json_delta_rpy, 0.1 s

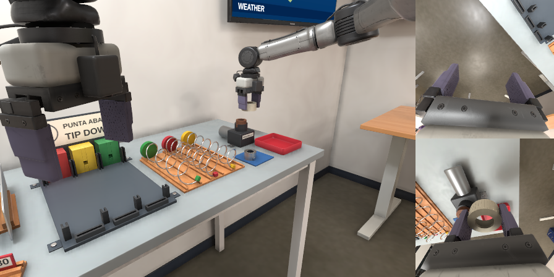R 418 -680 136, 1 0 -100, -58 -82 0, 54. L 444 64 246, 0 0 -100, 0 -100 0, 94. Base. Camera 228 254 343, 34 -88 -34, -93 -35 -2

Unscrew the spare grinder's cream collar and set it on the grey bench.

{"right": {"position": {"x": -2.3, "y": -11.1, "z": -21.3}, "rotation": {"roll": 0.3, "pitch": 0.0, "yaw": -8.0}, "grip": 0.46}}
